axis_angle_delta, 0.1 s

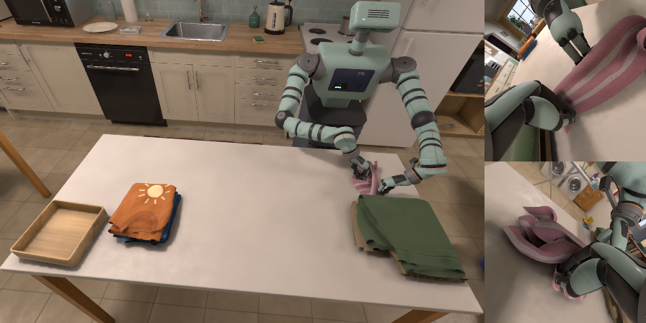R 557 -9 832, 2 4 -100, 45 89 4, 0, tips 14 37 101, 18 47 105, 4 43 103. L 647 69 833, 0 -4 -100, -9 99 -4, 0, tips 12 -38 103, 18 -45 106, 3 -44 105. Base. Camera 1315 -473 1610, -72 -3 -70, -6 100 2

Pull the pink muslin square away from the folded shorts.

right position: 0.1 0.1 -0.1; thumb: 0.3 2.4 -1.4; index: -0.2 -2.0 -1.0; middle: 0.0 -0.6 -0.3
left position: 0.1 -0.1 -0.1; thumb: 0.1 -0.2 0.1; index: -0.1 0.7 -0.2; middle: 0.0 0.6 0.0
base: 0.0 0.0 0.0
